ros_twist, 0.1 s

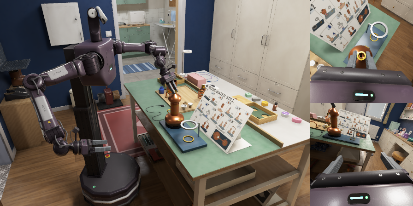R 227 -541 963, 90 40 -18, 44 -84 32, 110. L 560 -77 1060, 48 -31 -82, -55 -84 0, 24. Base. Camera 576 -1394 1634, -10 89 -45, 99 10 -3

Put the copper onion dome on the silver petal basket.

right_twist: {linear: {x: 0.000, y: 0.000, z: 0.000}, angular: {x: 0.00, y: 0.00, z: 0.00}}
right_gripper: {position: 0.110}
left_twist: {linear: {x: -0.001, y: 0.000, z: -0.029}, angular: {x: 0.00, y: 0.00, z: 0.00}}
left_gripper: {position: 0.012}
cmd_vel: {linear: {x: 0.000, y: 0.000}, angular: {z: 0.00}}
